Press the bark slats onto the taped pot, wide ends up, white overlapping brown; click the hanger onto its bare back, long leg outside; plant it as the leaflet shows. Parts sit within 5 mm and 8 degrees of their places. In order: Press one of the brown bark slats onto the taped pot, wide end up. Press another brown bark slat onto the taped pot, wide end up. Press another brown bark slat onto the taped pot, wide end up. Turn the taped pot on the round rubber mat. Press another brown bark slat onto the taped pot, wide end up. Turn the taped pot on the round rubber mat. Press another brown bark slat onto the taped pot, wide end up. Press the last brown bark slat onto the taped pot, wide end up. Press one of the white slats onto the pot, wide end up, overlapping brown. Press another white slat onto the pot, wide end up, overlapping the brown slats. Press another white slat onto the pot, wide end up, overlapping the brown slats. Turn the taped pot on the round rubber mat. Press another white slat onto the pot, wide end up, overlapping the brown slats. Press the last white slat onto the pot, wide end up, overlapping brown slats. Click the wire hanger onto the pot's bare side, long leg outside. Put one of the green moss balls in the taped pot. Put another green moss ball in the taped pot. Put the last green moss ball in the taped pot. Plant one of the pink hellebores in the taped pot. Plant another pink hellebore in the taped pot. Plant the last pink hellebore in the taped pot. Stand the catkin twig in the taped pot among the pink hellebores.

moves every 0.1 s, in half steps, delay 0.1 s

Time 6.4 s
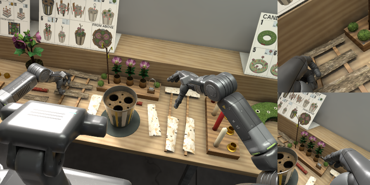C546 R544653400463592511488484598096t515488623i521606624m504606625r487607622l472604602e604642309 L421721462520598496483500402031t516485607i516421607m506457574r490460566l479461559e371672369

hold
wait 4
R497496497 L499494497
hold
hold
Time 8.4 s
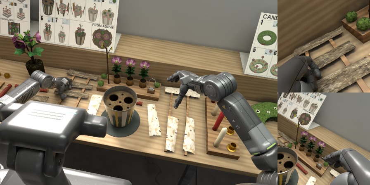C546 R544653400463592511488484598096t515488623i521606624m504606625r487607622l472604602e604642309 L421731462520598497483500401031t516485607i516421607m506457574r490460566l479461559e374677369

hold
hold
Lt500497499i500503500
Lt501492499i501509500
Lt501489499i501512500
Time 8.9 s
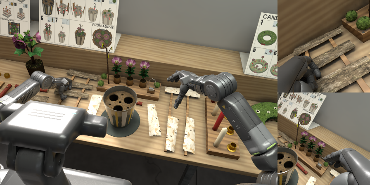C546 R544653400463592511488484598096t515488623i521606624m504606625r487607622l472604602e604642309 L421731462520598497483500401029t516484607i516422607m506457574r490460566l479461559e374677369

Li501506500
Lt500499499i500500499m500500499r500500499
Lt500498499i500501498m500500497r500500497l500500498
Lt500498499i500503498
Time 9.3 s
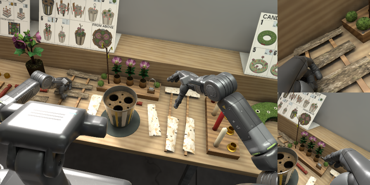C546 R544653400463592511488484598096t515488623i521606624m504606625r487607622l472604602e604642309 L421731462520598497483500401021t517478606i517427608m506457574r490460566l479461559e374677369

L500496500t500497499m500500497r500500497l500500497
L499492497i500504500m500500497r500499497
L499482497t500496500l500499498
L499472497t500495499m500500497r500499498
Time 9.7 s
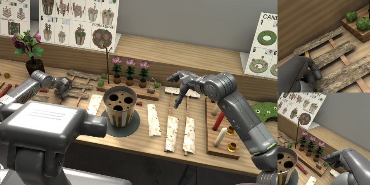C546 R544653400463592511488484598096t515488623i521606624m504606625r487607622l472604602e604642309 L421731462520598496483500401021t517478606i517428607m506457570r490460562l479461556e374677369

L498458499t500494499i501505498r500499498l500499498
L498452499i501506498m500500497r500499498e490478505
L500456500t500493498i501507497m500499498r500499498l500499498e492478505
L501470498
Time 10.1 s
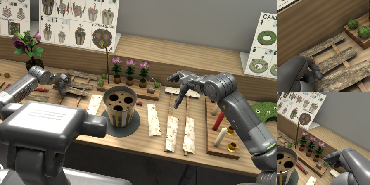C546 R544653400463592511488484598096t515488623i521606624m504606625r487607622l472604602e604642309 L421723462520598497483500401020t516478607i517428608m506456567r490458560l478460554e372674369

L501482498t501491498i502508497m500499498r500499498l500499498
L499492497
Li501508497m500500497r500499498l500499498
hold
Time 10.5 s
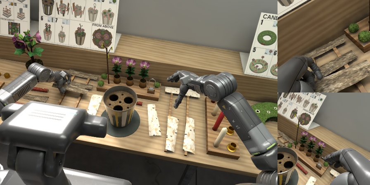C546 R544653400463592511488484598096t515488623i521606624m504606625r487607622l472604602e604642309 L421720462520598496483500401021t517478607i517428608m506455565r490457558l478459552e371672370

hold
L503492493504506501500
L507484481509512504500
L515472467517522506500
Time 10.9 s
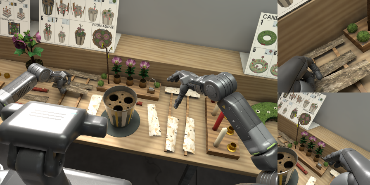C546 R544653400463592511488484598096t515488623i521606624m504606625r487607622l472604602e604642309 L421719461519598498480501402021t517478607i517428608m506456563r490457557l478458551e371672369

L522464453524530509500
L526458443530538511500
L531454437534542511500
L533454436534544511500
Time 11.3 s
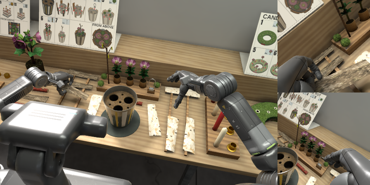C546 R544653400463592511488484598096t515488623i521606624m504606625r487607622l472604602e604642309 L426712453513598512459516410021t517478607i517428608m506456563r490457557l478458551e363671364

L537454437536544512500
L536456439536542512500
L537460441536542512500
L538464444539542511500
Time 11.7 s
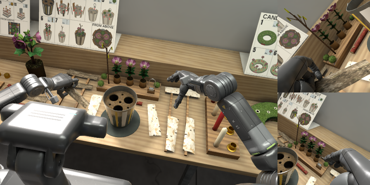C546 R544653400463592511488484598096t515488623i521606624m504606625r487607622l472604602e604642309 L433703441512594533433532433021t517478607i517428608m506456563r490457557l478458551e355669356

L540468445539542511500
L541472447539540511500
L543474448541540511500
L546480451541540511500
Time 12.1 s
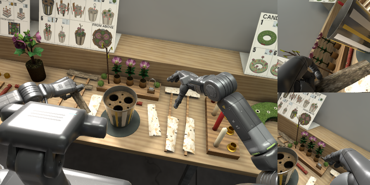C546 R544653400463592511488484598096t515488623i521606624m504606625r487607622l472604602e604642309 L441697431517583554415540465021t517478607i517428608m506456563r490457557l478458551e351667351

L546484453543540512500e493488495
L548488454543538510500e496490499
L548492454544536508500
L550500453542536507500
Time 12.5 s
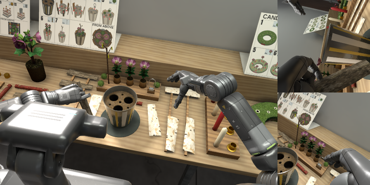C546 R544653400463592511488484598096t515488623i521606624m504606625r487607622l472604602e604642309 L451693423528565571407537502021t517478607i517428608m506456563r490457557l478458551e349666350

L552504453543536510500
L552508453546536509500
L553512452546536509500
L551516451544534508500
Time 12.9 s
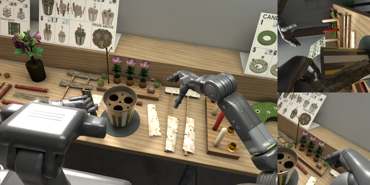C546 R544653400463592511488484598096t515488623i521606624m504606625r487607622l472604602e604642309 L462694414543544579410525535021t517478607i517428608m506456563r490457557l478458551e350666352

L552518453544532508500t499492497m500499500r499500499
L549524461540528507500
L544526474533524504500
L536526490522516504500
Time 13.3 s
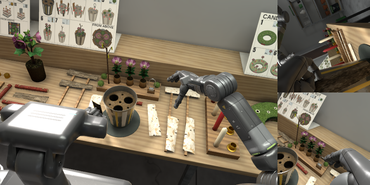C546 R544653400463592511488484598096t515488623i521606624m504606625r487607622l472604602e604642309 L473697405558523578419507558021t516478607i517428608m506455563r490457556l478458551e354668356

L526524504512508502500
L516518508504504501500
L510512508502502501500
hold
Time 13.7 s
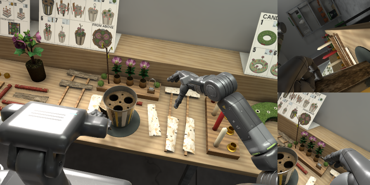C546 R544653400463592511488484598096t515488623i521606624m504606625r487607622l472604602e604642309 L479701406562518576422501563021t516478607i517428608m506455563r489457556l478458551e359670360

R499498497
hold
hold
L501500503
L504502506498498499500
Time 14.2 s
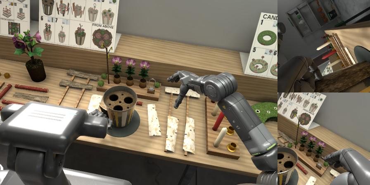C546 R544653400463592511488484598096t515488623i521606624m504606625r487607622l472604602e604642309 L479702406562518576422500563021t516478607i517428608m506455563r489457556l478458551e360671361

L506504511497498501500
L508506514497496501500
L510502514
L510504512497498501500
